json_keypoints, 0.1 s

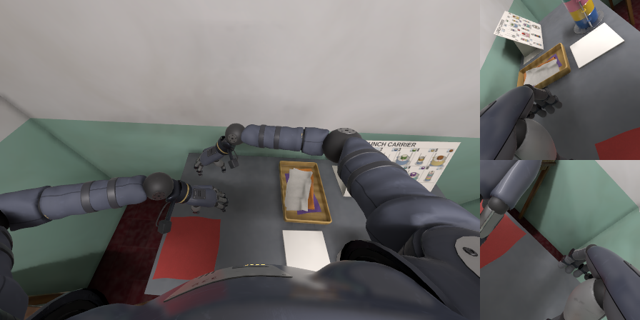R 490 53 204, -1 2 -100, 2 100 2, 80, tips 15 -1 124, 21 94 126, 4 94 125, -13 95 122, -27 92 108. L 327 66 206, 0 -2 -100, 2 100 -2, 80, tips 15 1 124, 21 -94 125, 4 -94 125, -13 -95 122, -28 -96 107. Base. Head -9 54. Camera 122 -11 785, 58 -9 -81, -15 -99 0
{"right": {"points": [490.2, 50.8, 324.5, 488.4, 2.8, 203.7, 490.7, 102.5, 205.2], "thumb": [14.5, -0.7, 124.2], "index": [21.3, 94.1, 125.6], "middle": [4.1, 94.1, 125.2], "ring": [-12.6, 94.7, 122.1], "little": [-27.2, 92.2, 108.1]}, "left": {"points": [326.9, 68.2, 326.1, 327.8, 115.9, 205.3, 326.1, 16.4, 207.0], "thumb": [14.7, 0.6, 123.9], "index": [21.2, -94.0, 125.4], "middle": [3.5, -93.8, 125.1], "ring": [-12.8, -94.8, 121.8], "little": [-28.0, -95.6, 106.8]}, "base": [0.0, 0.0, 0.000], "head": [-0.150, 0.950]}

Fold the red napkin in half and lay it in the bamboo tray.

{"right": {"points": [463.9, 76.1, 297.3, 461.0, 28.4, 176.6, 467.6, 127.2, 178.0], "thumb": [14.5, 0.2, 124.2], "index": [21.2, 93.6, 124.8], "middle": [4.1, 93.7, 125.2], "ring": [-12.5, 94.2, 122.0], "little": [-27.8, 94.9, 107.3]}, "left": {"points": [300.5, 92.5, 300.0, 303.4, 140.2, 179.2, 297.4, 40.8, 180.9], "thumb": [14.8, 0.6, 123.9], "index": [21.1, -93.4, 125.4], "middle": [3.5, -93.6, 125.1], "ring": [-12.0, -93.9, 121.8], "little": [-27.9, -95.7, 107.1]}, "head": [-0.150, 0.947]}
